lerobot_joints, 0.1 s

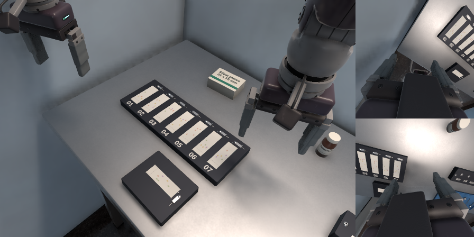R joints 4 44 24 81 0 32 -4, 502 -223 124, 0 0 -100, 0 -100 0, 94. L joints 4 45 16 83 0 35 -4, 515 220 149, 0 0 -100, 0 -100 0, 94. Torso joints 795. Camera 184 -147 476, 63 20 -75, 34 -94 3
{"right_j1.pos": 4.5, "right_j2.pos": 43.6, "right_j3.pos": 24.0, "right_j4.pos": 80.6, "right_j5.pos": 0.0, "right_j6.pos": 31.6, "right_j7.pos": -4.5, "right_grip.pos": 100, "left_j1.pos": 3.9, "left_j2.pos": 45.2, "left_j3.pos": 16.3, "left_j4.pos": 83.2, "left_j5.pos": 0.0, "left_j6.pos": 35.2, "left_j7.pos": -3.9, "left_grip.pos": 100, "t1.pos": 794.8}

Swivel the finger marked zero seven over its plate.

{"right_j1.pos": 4.5, "right_j2.pos": 43.6, "right_j3.pos": 24.0, "right_j4.pos": 80.7, "right_j5.pos": 0.0, "right_j6.pos": 31.7, "right_j7.pos": -4.5, "right_grip.pos": 100, "left_j1.pos": 3.9, "left_j2.pos": 45.2, "left_j3.pos": 16.3, "left_j4.pos": 83.2, "left_j5.pos": 0.0, "left_j6.pos": 35.2, "left_j7.pos": -3.9, "left_grip.pos": 57, "t1.pos": 794.8}
